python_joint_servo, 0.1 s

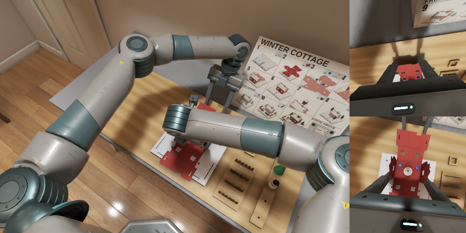R joints 98 -4 -100 108 -106 83 -75, 498 159 82, 34 5 -94, 16 -99 1, 112. L joints 93 23 -103 61 111 -94 45, 687 188 58, -31 -5 -95, 15 -99 0, 70. Torso joints 629. Base. Camera 212 -34 759, 39 38 -84, 67 -74 -2
right.servo_j([1.703, -0.076, -1.738, 1.878, -1.845, 1.452, -1.308])
right.gripper.move(0.112)
left.servo_j([1.616, 0.393, -1.790, 1.058, 1.933, -1.642, 0.791])
left.gripper.move(0.070)
torso.move(0.629)
base.move(0.000, 0.000, 0.000)

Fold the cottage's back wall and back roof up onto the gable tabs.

left.servo_j([1.644, 0.418, -1.778, 1.122, 1.947, -1.662, 0.834])
